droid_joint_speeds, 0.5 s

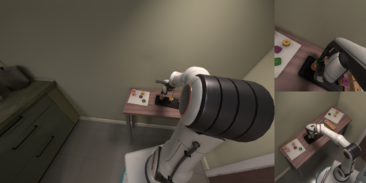R joints 29 0 124 9 25 -20, 546 -210 99, 2 9 -100, 90 -44 -2, 13, tips 24 43 154, 24 92 156, 9 64 89, -15 61 79, -31 59 72. Torso joints 491. Base. Camera 21 138 683, 71 -15 -68, -21 -98 0

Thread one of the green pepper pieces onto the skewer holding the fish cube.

[0.00, -0.01, 0.00, -0.01, 0.01, 0.01, 0.87, 0.000, -0.015, 0.001, -0.001, 0.015, 0.003, 0.000, 0.000, 0.000, 0.000, 0.000, 0.000, 0.000, 0.000, 0.000, 0.000, 0.000, 0.000, 0.000]
